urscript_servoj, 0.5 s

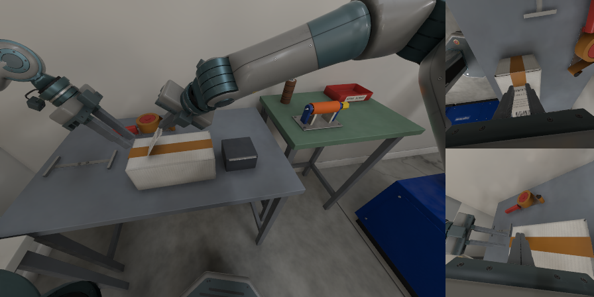R joints 118 9 -104 116 -116 35 -53, 511 232 214, 31 70 -64, 21 -71 -67, 0. L joints 136 78 -123 120 -61 72 -35, 477 347 171, 14 -45 -88, 96 28 0, 31. Torso joints 554. Base. Camera 135 12 502, 71 8 -70, 11 -99 0
servoj([2.0649, 0.1492, -1.8226, 2.0228, -2.0227, 0.6168, -0.9270]) # right
rq_move(255) # right
servoj([2.3709, 1.3613, -2.1495, 2.1012, -1.0672, 1.2636, -0.6100]) # left
rq_move(193) # left
set_torso([0.554])
set_base([0.000, 0.000, 0.0000])

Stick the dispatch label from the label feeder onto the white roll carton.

servoj([1.9543, 0.2288, -1.8711, 2.0928, -2.1949, 0.6274, -0.8914]) # right
servoj([2.3468, 1.3234, -2.1502, 2.1169, -1.0762, 1.2142, -0.5779]) # left
set_base([0.000, 0.000, -0.0005])
